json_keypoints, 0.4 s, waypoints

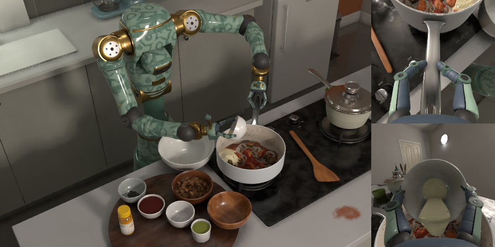R 498 66 200, 65 73 22, 75 -66 0, 79, tips 0 -45 97, 0 45 97. L 380 254 133, 41 -40 -82, -70 -72 0, 12, tips 0 10 95, 0 -13 96. Camera 1507 -685 1236, -68 38 -63, 52 85 -5
{"right": {"points": [420.5, -21.7, 174.4, 461.1, 98.9, 200.3, 535.2, 33.1, 200.6], "thumb": [0.0, -45.3, 97.3], "index": [0.0, 44.6, 97.0]}, "left": {"points": [330.2, 301.8, 230.9, 368.8, 242.2, 132.8, 390.9, 265.1, 132.8], "thumb": [0.0, 9.5, 95.2], "index": [0.0, -13.2, 95.9]}}

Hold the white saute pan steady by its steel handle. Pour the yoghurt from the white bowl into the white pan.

{"right": {"points": [423.9, -19.2, 188.3, 470.8, 98.8, 193.9, 534.2, 43.7, 194.0], "thumb": [0.0, -9.9, 98.1], "index": [0.0, -5.5, 91.2]}, "left": {"points": [330.3, 301.6, 229.6, 372.9, 246.4, 131.5, 386.8, 260.7, 131.4], "thumb": [0.0, -8.5, 84.2], "index": [0.0, 14.7, 78.9]}}
